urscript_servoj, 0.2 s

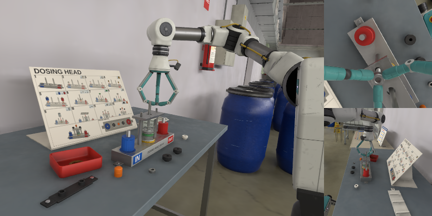R joints 128 37 -113 96 -66 85 111, 527 -106 141, -1 0 -100, -53 85 0, 15, tips 0 -14 166, 12 7 167, -12 7 167. Torso joints 257. Base. Camera 113 583 308, 48 -85 -19, -86 -51 9
servoj([2.2368, 0.6415, -1.9705, 1.6748, -1.1479, 1.4908, 1.9353])
rq_move(233)
set_thumb([0.000, -0.014, 0.166])
set_index([0.012, 0.007, 0.167])
set_middle([-0.012, 0.007, 0.167])
set_torso([0.257])
set_base([0.000, 0.000, 0.0000])

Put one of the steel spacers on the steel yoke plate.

servoj([2.2303, 0.6479, -1.9724, 1.6860, -1.1592, 1.4761, 1.9411])
rq_move(254)
set_thumb([0.000, -0.011, 0.165])
set_index([0.007, 0.005, 0.165])
set_middle([-0.007, 0.005, 0.165])
set_base([0.000, 0.000, -0.0001])
